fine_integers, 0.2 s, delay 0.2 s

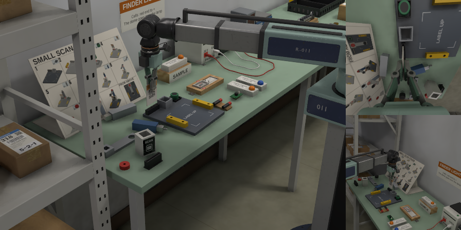R 301 -663 124, -1 -1 -100, -6 100 -1, 2. Base. Camera 1519 478 926, -66 -57 -49, -64 76 -1
30098,-66324,12429,905,-31337,88,170,0,0,0

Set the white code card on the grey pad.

30007,-66377,11477,893,-31330,128,0,2,0,0
